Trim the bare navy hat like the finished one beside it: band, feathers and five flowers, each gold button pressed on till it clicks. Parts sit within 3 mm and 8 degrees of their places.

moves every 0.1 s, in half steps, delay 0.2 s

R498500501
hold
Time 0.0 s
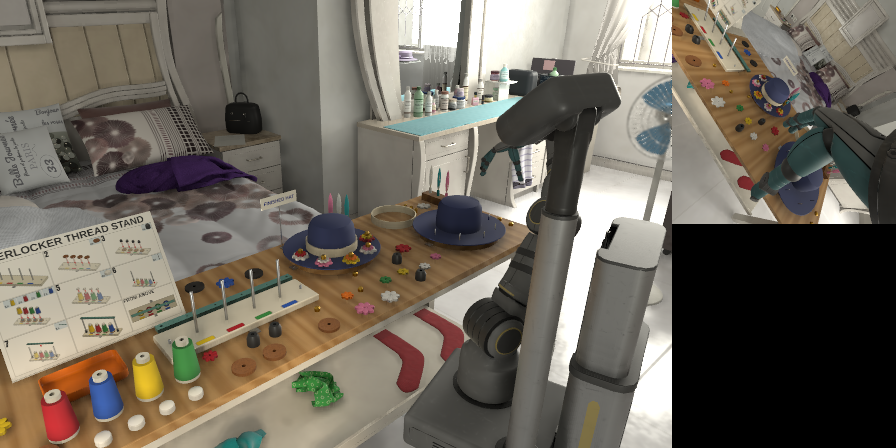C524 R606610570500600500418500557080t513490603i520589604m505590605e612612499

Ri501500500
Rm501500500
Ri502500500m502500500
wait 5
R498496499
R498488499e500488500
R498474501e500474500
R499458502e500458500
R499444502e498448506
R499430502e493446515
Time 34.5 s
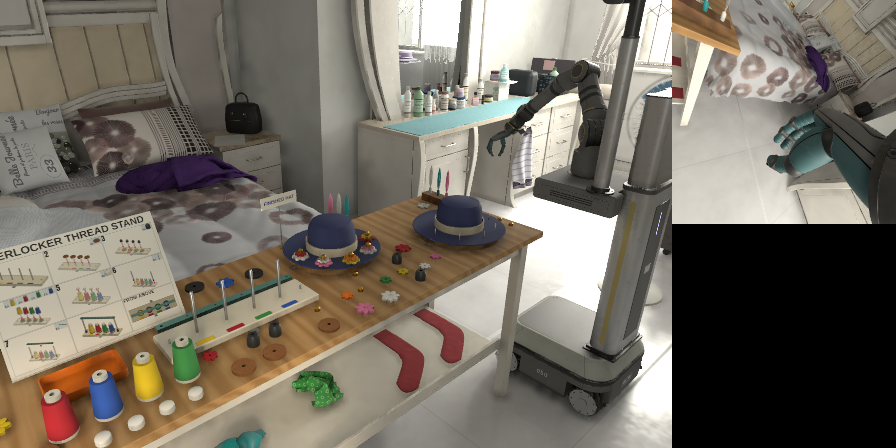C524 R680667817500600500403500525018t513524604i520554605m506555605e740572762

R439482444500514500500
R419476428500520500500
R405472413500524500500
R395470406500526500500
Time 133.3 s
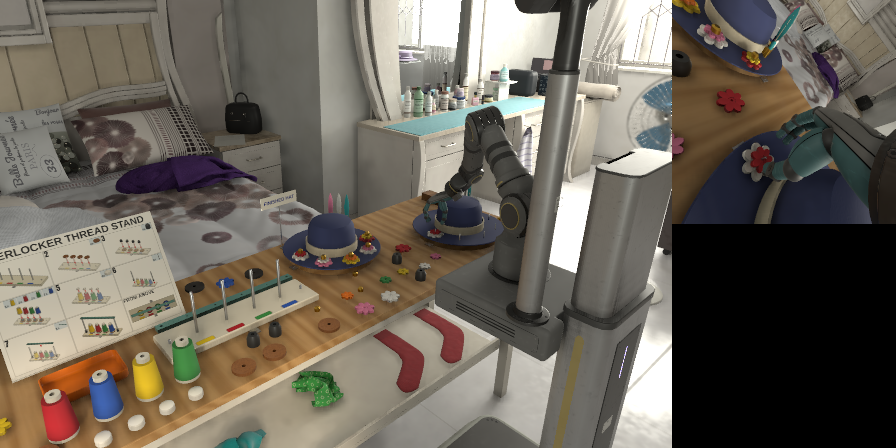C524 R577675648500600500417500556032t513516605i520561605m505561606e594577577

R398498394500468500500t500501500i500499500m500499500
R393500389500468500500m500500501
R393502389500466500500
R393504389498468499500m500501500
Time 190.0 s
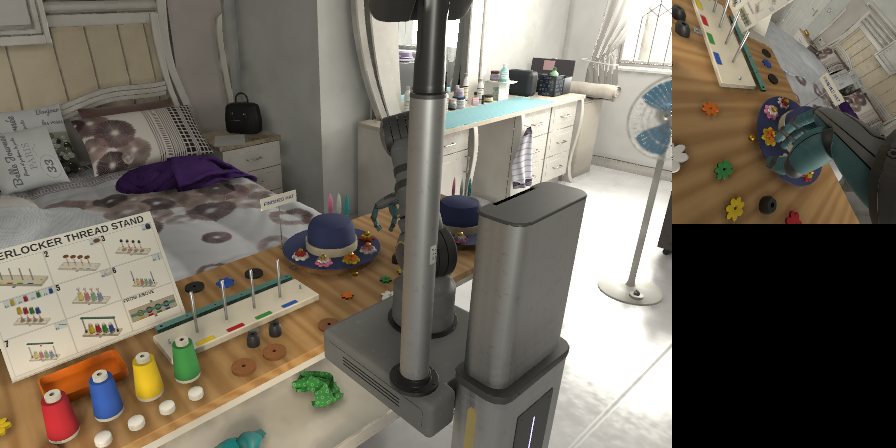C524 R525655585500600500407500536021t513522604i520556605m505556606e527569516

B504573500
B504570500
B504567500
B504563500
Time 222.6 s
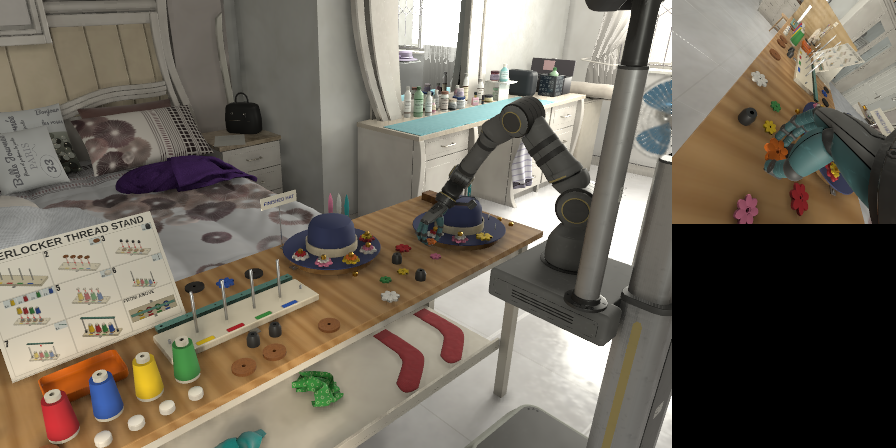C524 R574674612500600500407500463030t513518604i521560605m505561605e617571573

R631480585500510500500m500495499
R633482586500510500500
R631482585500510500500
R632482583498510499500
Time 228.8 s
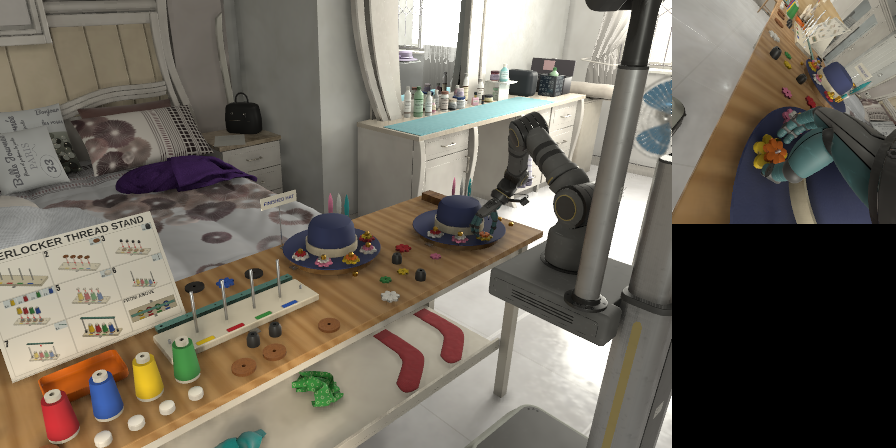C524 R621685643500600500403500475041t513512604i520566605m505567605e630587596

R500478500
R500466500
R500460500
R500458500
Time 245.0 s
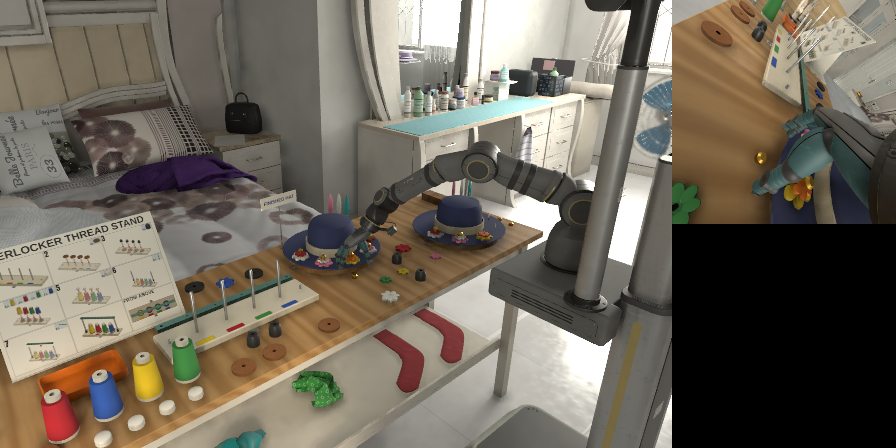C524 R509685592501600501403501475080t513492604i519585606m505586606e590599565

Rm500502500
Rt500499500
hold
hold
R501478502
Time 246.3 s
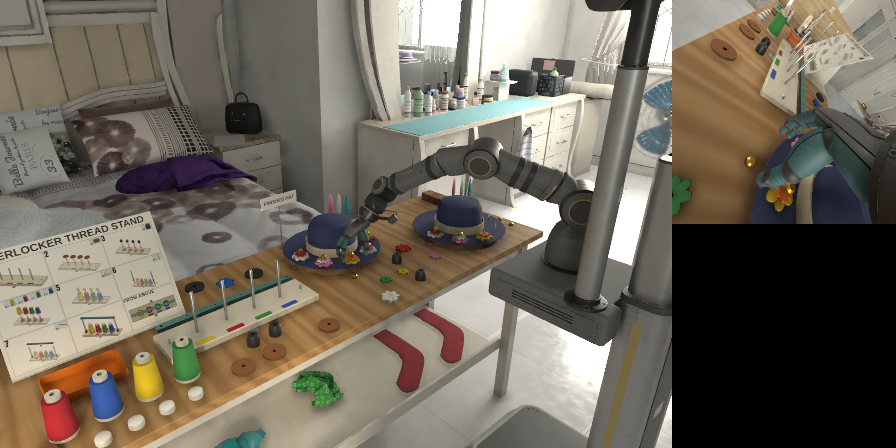C524 R508680592500600500408500461055t513505605i520575606m505571606e591600566

Rt500509500i500490500m500494500
Rt500499499i500500499m500499499
Rt500505499i500497499m500495499
Rt500503500i500496500m500498500
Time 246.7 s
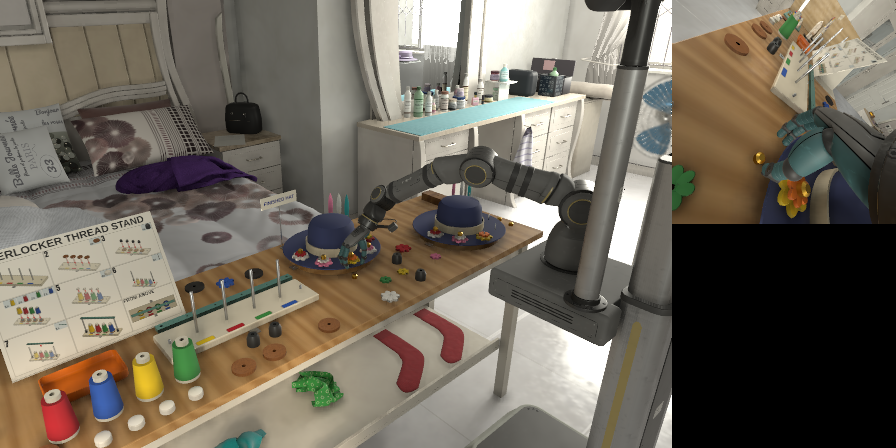C524 R508685592500600500409500459035t513515605i520564606m505562606e590603567

Rt500502500i500498500m500499500
Rt500506499i500496499m500498499
R502502501t500501500i500499500m500499500
R502512501t500505499i500497500m500498500
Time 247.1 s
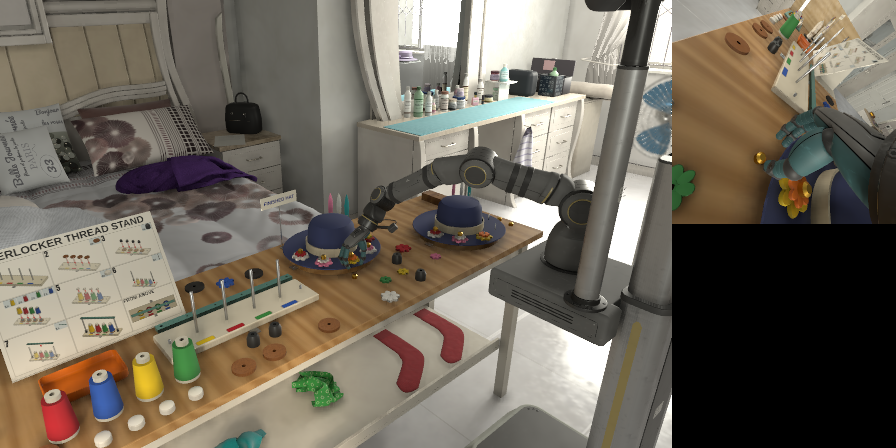C524 R508685592500600500409500459030t513518604i520561605m505560605e590603567

R502528501t500499500i500501500m500501500
R502540501i501500500m500502500
R502548501
R501544502
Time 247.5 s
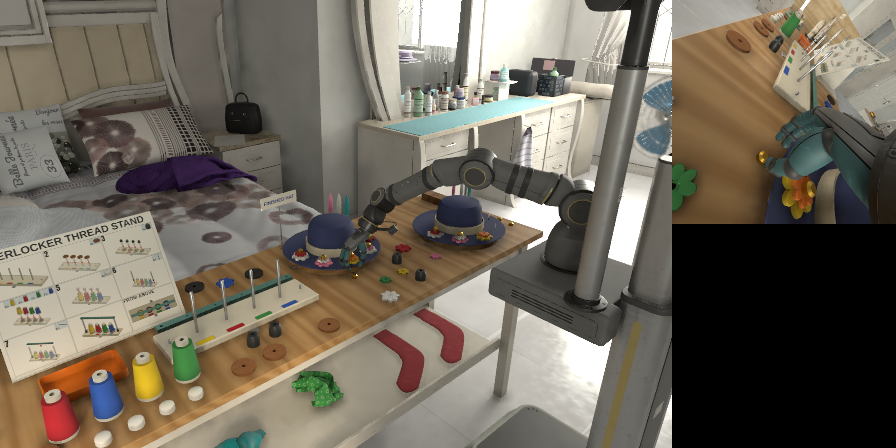C524 R508688592500600500409500459027t513520604i520560605m505559605e589605568

R501536502
hold
R502510501
hold
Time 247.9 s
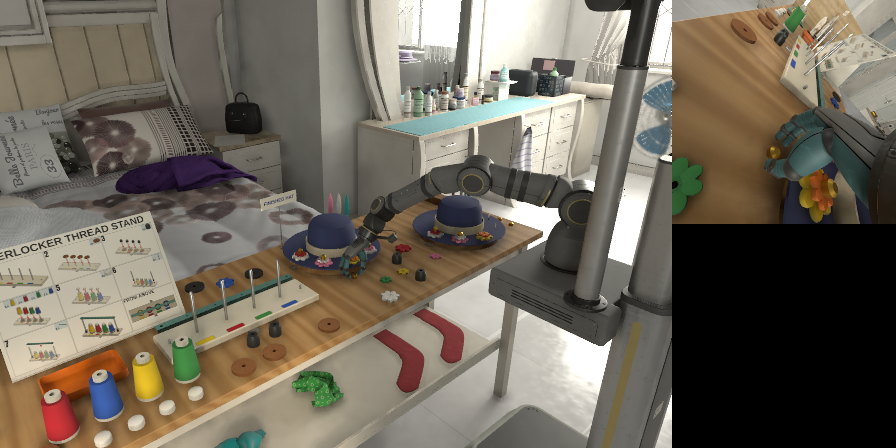C524 R508695592500600500409500459029t513519604i521560605m505560605e589610569

hold
Rt500504500i499496500m500496500
hold
Ri500495500m500496500
Rt500503500i500495500m500496500
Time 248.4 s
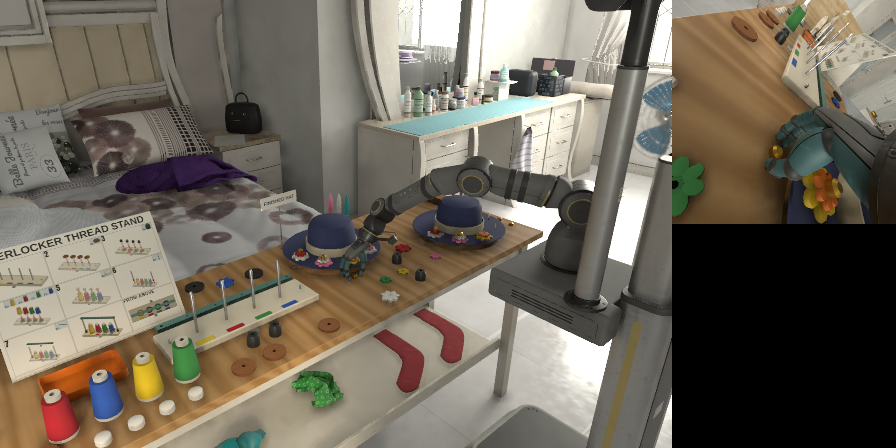C524 R508695592500600500409500459024t513521604i520558605m505558605e589610569

Ri500495500m500496500
Rt500503501i500495500m500496501
Ri500495500m500496501
Rt500503500i500494500m500495500
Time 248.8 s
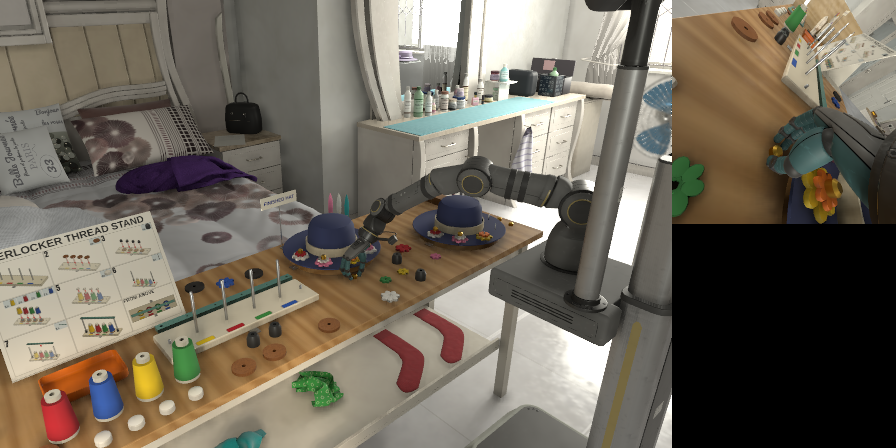C524 R508695592500600500409500459017t513524604i520553606m505553605e589610569

Rt500505500i500494500m500494500
Rt500501500i500494500m500499500
Rt500505499i499498499m500498499
Rt500510497i499497498m500496498
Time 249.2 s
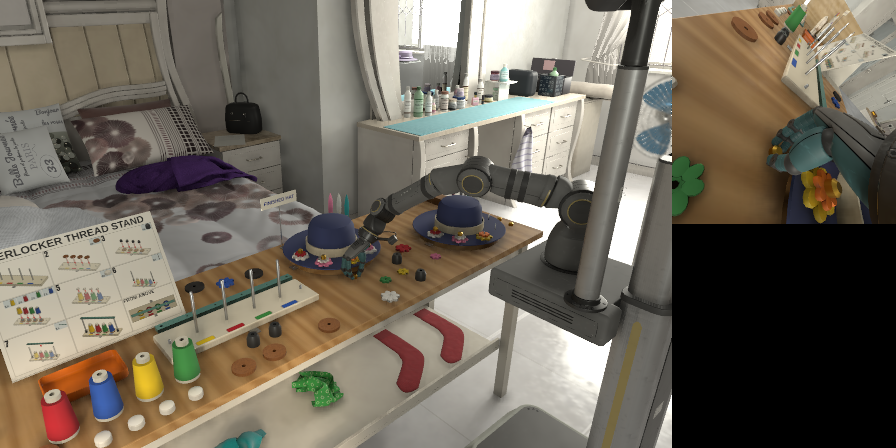C524 R508695592500600500409500459011t513525605i521548606m505550606e589610569

Rt501516495i498495497m499494497
Rm499493497
Rt501515495i499493498m499492497
Ri499493498
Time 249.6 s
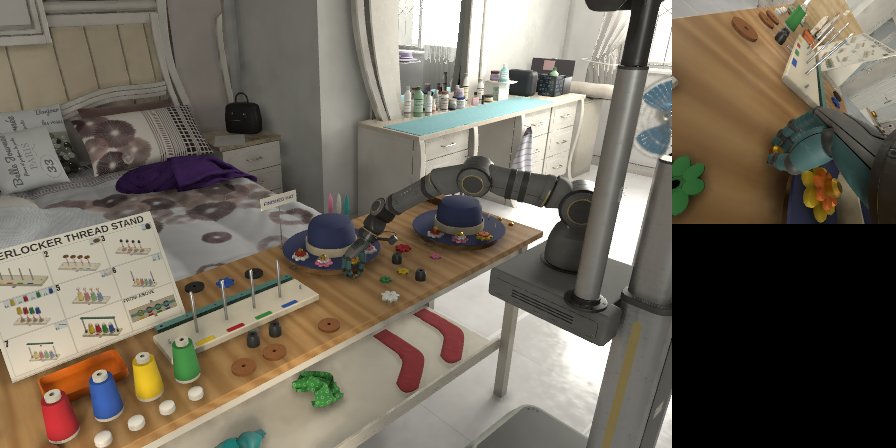C524 R508695592500600500409500459009t513527605i520548605m505549605e589610569

hold
hold
R501478502
R503452503
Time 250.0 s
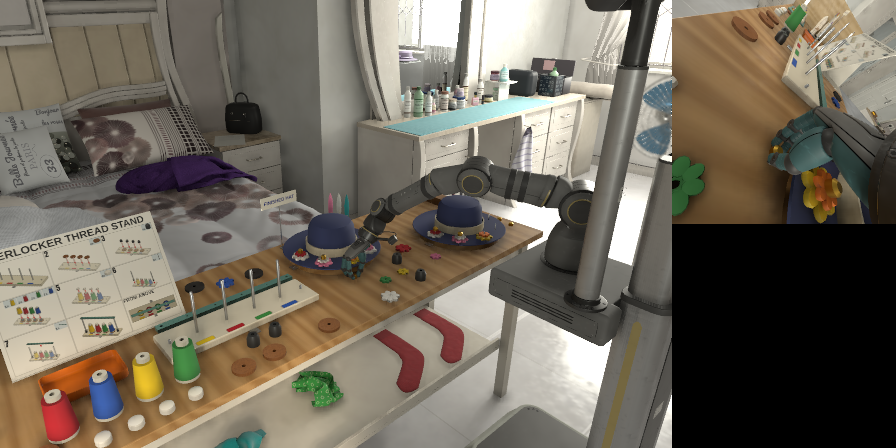C524 R508695592500600500409500459009t513527604i520548605m505549606e589610569

R514418508
R533400514500504500500e528408496
R568412531500508500500e543392502
R601436545500514500500
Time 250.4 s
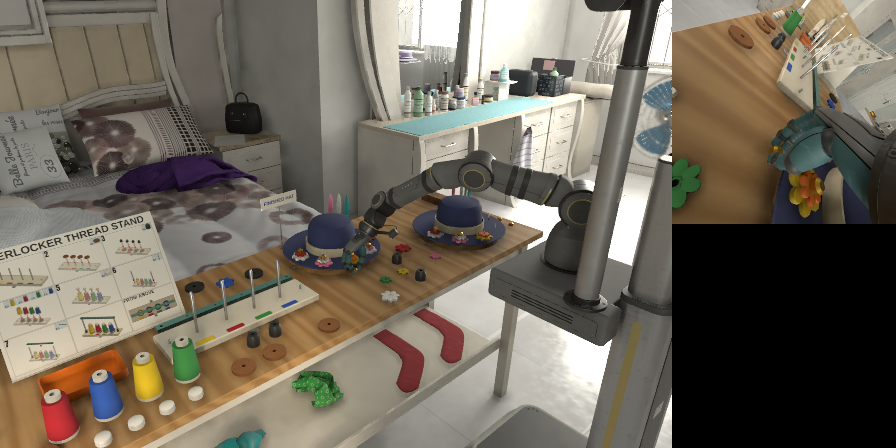C524 R510686593500600500409500459009t513527604i520548605m505549606e590602568

R627462557500516500500
R639476560498518499500
R642484561498518499500
R644488562498518499500
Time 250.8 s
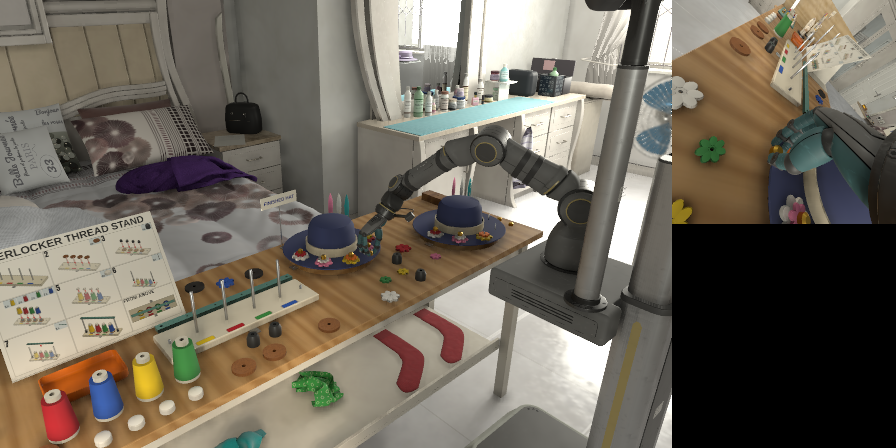C524 R526677600499600500406500467009t513527604i520548605m505549606e599586570

R644488564500518500500
R644488564500518500500
R644488564501520498500
R644488564499520498500
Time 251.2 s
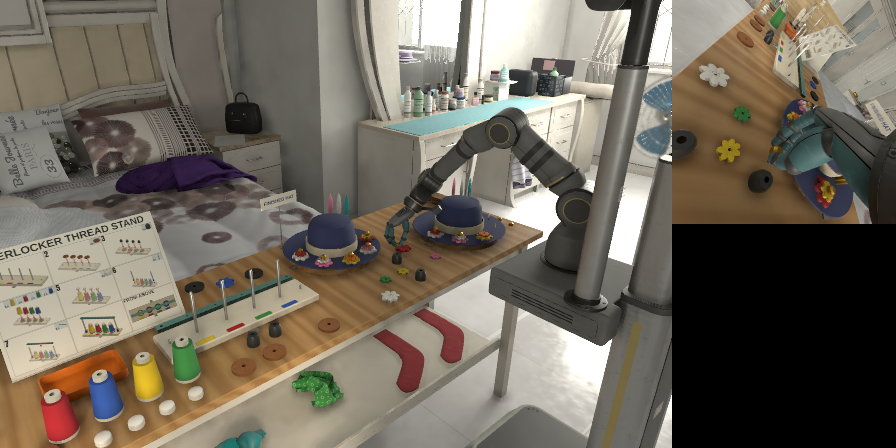C524 R548676610499600500403499476009t513527604i520548605m505549606e609577573

R642488563499518498500
R642490563498518499500
R642490563500518500500
R642488563500518500500
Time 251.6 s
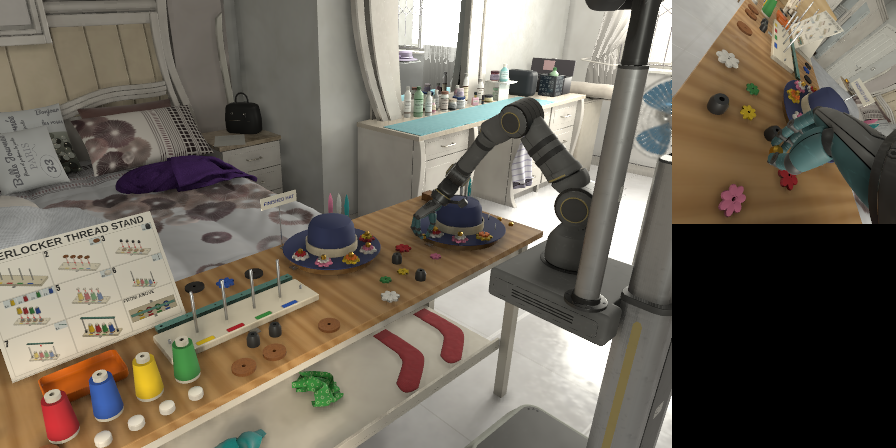C524 R570674620500600500401500486009t513527604i520548605m505549606e618572575

R642488563500518500500
R642488563498518499500
R642488563498520499500
R642490563499520498500
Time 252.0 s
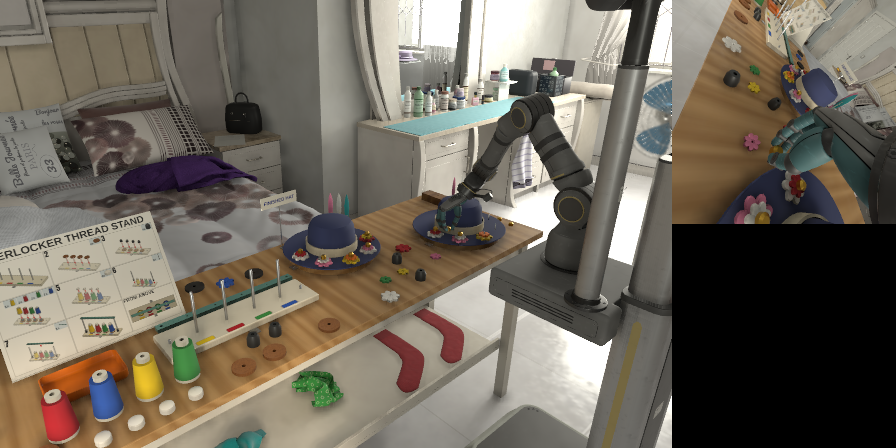C524 R595672631499600500400499497009t513527604i520548605m505549606e625571579

R635494559501518498500
R624502554501516498500
R596516543500512500500
R568526531500510500500
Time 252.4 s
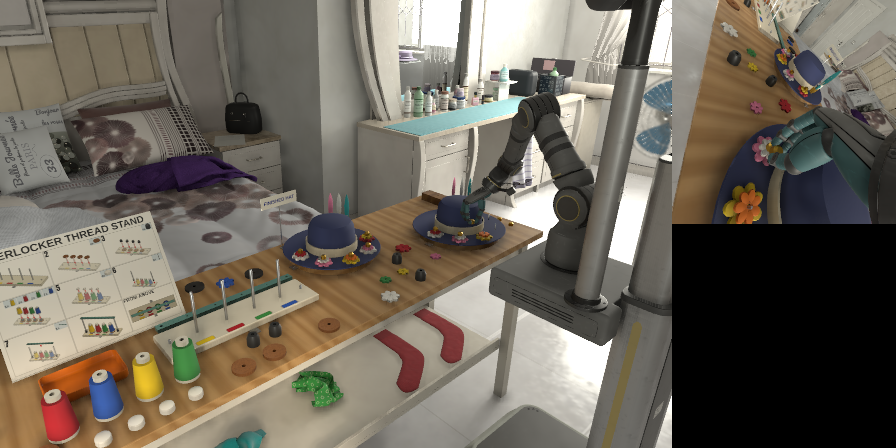C524 R613671639500600500400500506009t513527604i520548605m505549606e631572583

R539526518t500514496m500492496
hold
hold
hold
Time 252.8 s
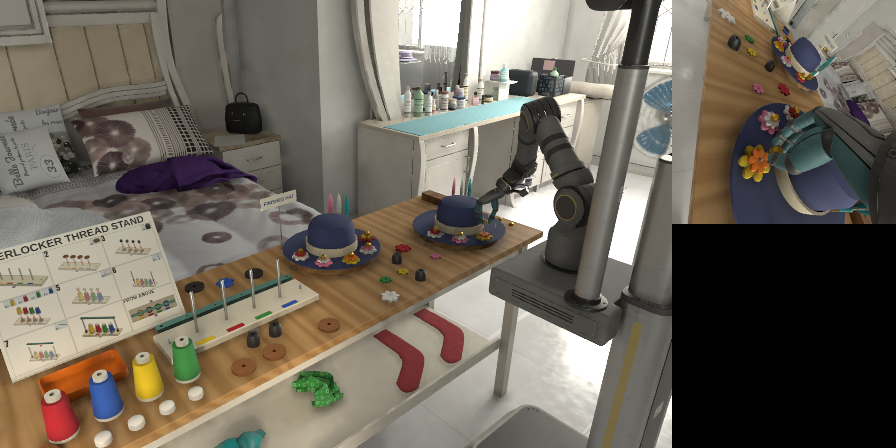C524 R622675643499600500401499510009t513527605i520548605m505549606e633575588

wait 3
R498500499
hold
hold
R496512501
R496524501
R496532501
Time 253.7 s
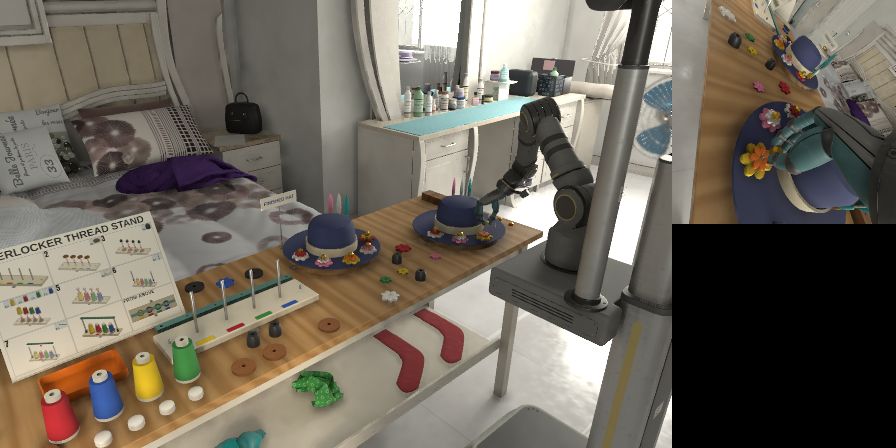C524 R621675643500600500401500510009t513527605i520547605m505549606e633575588

R498530501
R499520502
hold
hold
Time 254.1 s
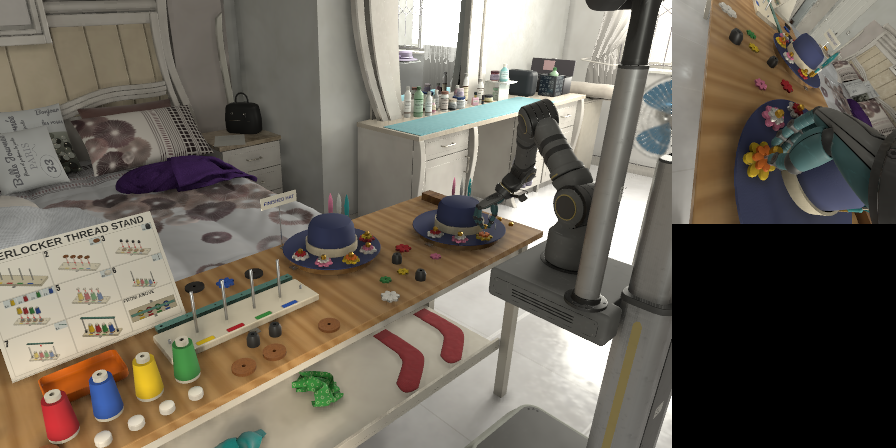C524 R621679643500600500401500510009t513527605i520547605m505549606e632578590

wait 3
R500500500
R500502500
R500506500
R500508500
R499508502
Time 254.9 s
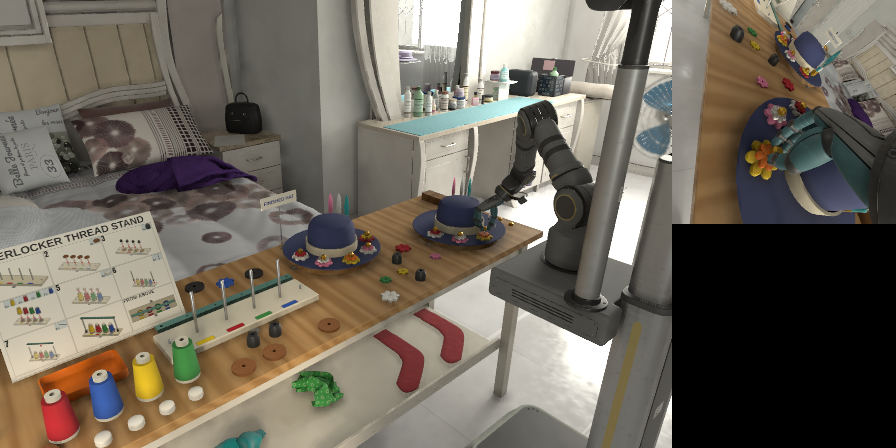C524 R621680643500600500401500510009t513527605i520547605m505549606e632578591

R499508502
R500508500
R500510500
R500510500
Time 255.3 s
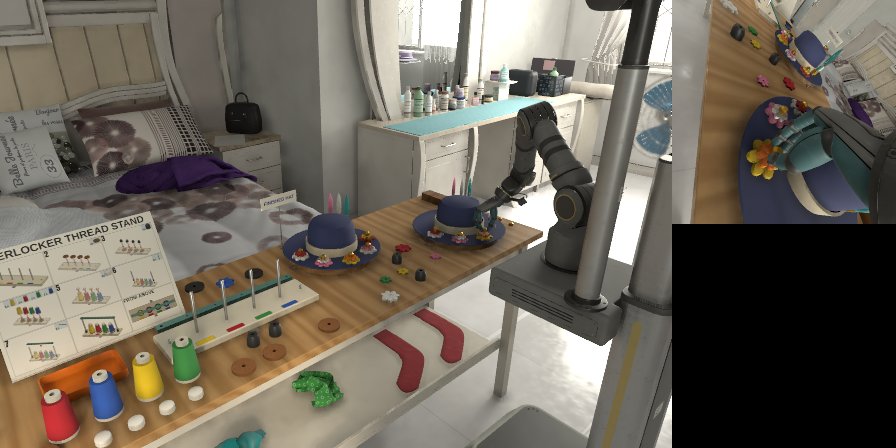C524 R621682643500600500401500510009t513527605i520547605m505549606e632579591

hold
hold
hold
Rt500511496i499495498m500494497
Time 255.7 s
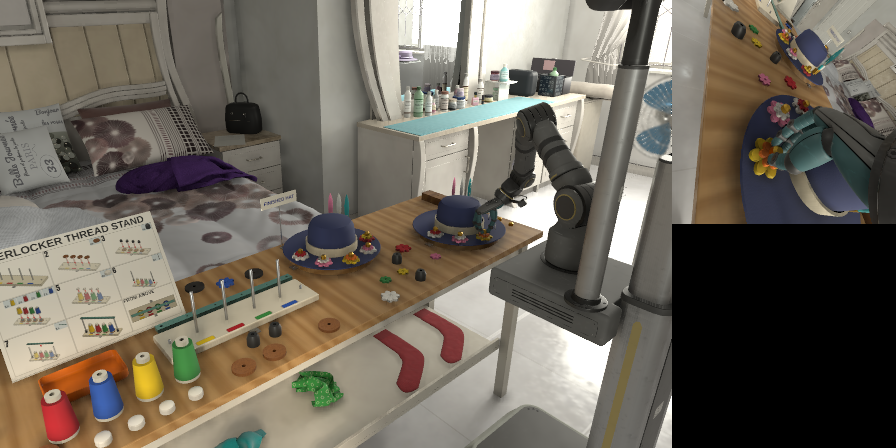C524 R621683643500600500401500510009t513527605i520547605m505549605e632580592

Rt500504499i499498499m500498499
Rt500499500i500501500m500501500
Rt500499500i500502500m500501500
Rt500499500i500502500m500502500
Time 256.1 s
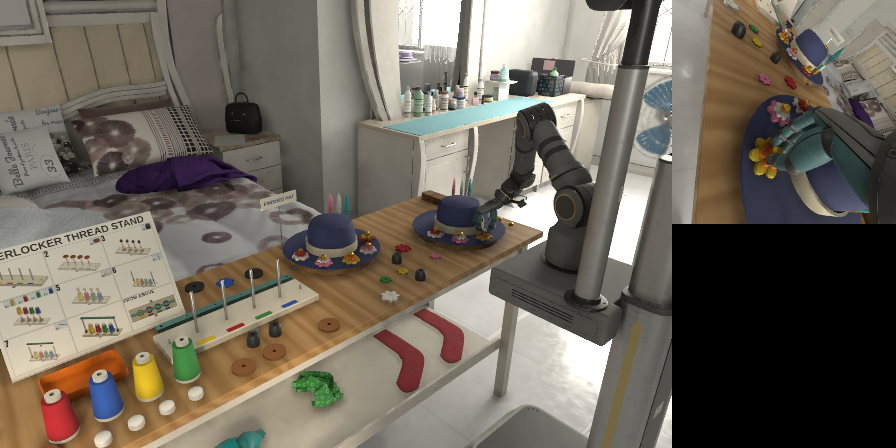C524 R621683643500600500401500510012t513525605i520548605m505550605e632580592

Rt500498500i500503500m500503500
Rt500495500i500507500m500506500
Ri500507500
Rt500499500
